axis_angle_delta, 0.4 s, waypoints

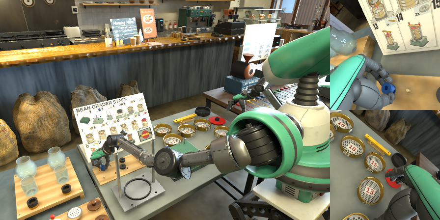R 464 -248 218, 0 0 -100, 100 0 0, 96, tips 15 -12 123, 21 106 124, 4 106 125, -13 107 122, -28 104 102. L 667 487 30, 0 0 -100, -82 -58 0, 18, tips 15 -28 125, 24 -60 126, 7 -63 126, -10 -40 66, -21 -39 60. Base. Camera -212 717 790, 73 -51 -45, -56 -83 1

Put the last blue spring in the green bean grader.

right position: 0.0 0.0 0.0
left position: 0.0 0.0 0.0; rotation: 0.51 -0.38 -0.78 0.7; gripper: 0.0; thumb: 0.1 -1.8 -0.6; index: -0.2 0.7 -0.3; middle: -0.1 0.7 -0.3; ring: 0.0 0.0 -0.3; little: 0.1 0.0 -0.3
base: 0.0 0.0 0.0
